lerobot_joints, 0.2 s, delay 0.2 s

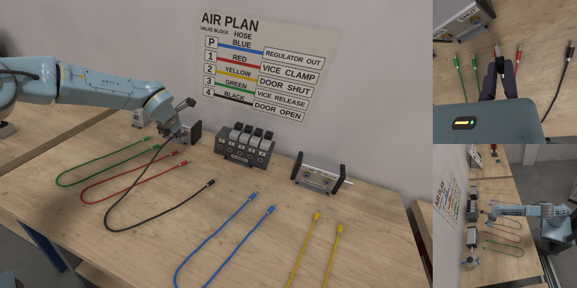R joints -51 53 -49 78 -111 -47 -13, 694 293 131, 47 16 -87, 25 -97 -5, 13. Torso joints 480. Base. Camera 359 -239 571, 56 57 -60, 75 -65 8
{"j1.pos": -51.4, "j2.pos": 52.8, "j3.pos": -48.9, "j4.pos": 78.3, "j5.pos": -111.3, "j6.pos": -46.8, "j7.pos": -13.1, "grip.pos": 18, "t1.pos": 480.3, "forward.pos": 0.0, "left.pos": 0.0, "turn_left.pos": 0.0}

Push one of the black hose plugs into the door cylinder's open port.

{"j1.pos": -52.7, "j2.pos": 55.7, "j3.pos": -44.5, "j4.pos": 70.6, "j5.pos": -109.9, "j6.pos": -49.1, "j7.pos": -12.0, "grip.pos": 0, "t1.pos": 480.3, "forward.pos": 0.0, "left.pos": 0.1, "turn_left.pos": 0.0}
